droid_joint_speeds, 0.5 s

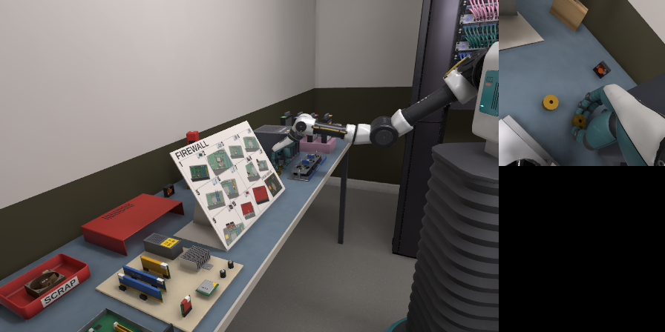R joints 44 17 56 15 -63 -6, 648 -391 18, 0 0 -100, 100 -8 0, 19, tips 16 31 124, 24 64 125, 6 64 125, -10 40 64, -22 39 58. Torso joints 395. Base. Camera 563 854 479, 17 -92 -34, -99 -16 -6

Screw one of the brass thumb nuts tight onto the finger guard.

[-0.04, 0.00, 0.21, 0.00, -0.17, 0.03, 0.96, -0.001, -0.009, 0.005, 0.000, 0.001, 0.001, 0.001, 0.001, 0.001, 0.000, 0.000, -0.010, 0.001, 0.001, -0.008, 0.000, 0.000, 0.000, 0.000]
